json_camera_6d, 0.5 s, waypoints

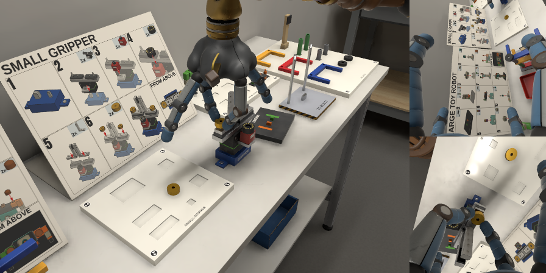R 35 -39 755, 1 82 58, -56 -47 68, 20, tips 0 -21 179, 130 0 169, 0 19 179, -130 0 170. L -339 74 250, 10 -9 99, 96 26 -7, 195, tips 0 110 179, 110 0 179, 0 -110 179, -110 0 179. Camera 1387, -1 -81 -58
{"right": {"position": [0.035, -0.039, 0.755], "rotation": [-0.826, 0.333, -0.455, -0.564, -0.471, 0.678], "gripper": 0.020, "thumb": [0.000, -0.021, 0.179], "index": [0.130, 0.000, 0.169], "middle": [0.000, 0.019, 0.179], "ring": [-0.130, 0.000, 0.170]}, "left": {"position": [-0.339, 0.074, 0.250], "rotation": [0.255, -0.960, -0.112, 0.962, 0.264, -0.070], "gripper": 0.195, "thumb": [0.000, 0.110, 0.179], "index": [0.110, 0.000, 0.179], "middle": [0.000, -0.110, 0.179], "ring": [-0.110, 0.000, 0.179]}}

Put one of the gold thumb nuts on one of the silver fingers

{"right": {"position": [0.034, -0.037, 0.756], "rotation": [-1.000, 0.026, -0.015, -0.027, -0.576, 0.817], "gripper": 0.005, "thumb": [0.000, -0.020, 0.179], "index": [0.131, 0.000, 0.169], "middle": [0.000, 0.018, 0.179], "ring": [-0.130, 0.000, 0.170]}, "left": {"position": [-0.339, 0.074, 0.250], "rotation": [0.256, -0.960, -0.113, 0.962, 0.264, -0.069], "gripper": 0.195, "thumb": [0.000, 0.110, 0.179], "index": [0.110, 0.000, 0.179], "middle": [0.000, -0.110, 0.179], "ring": [-0.110, 0.000, 0.179]}}
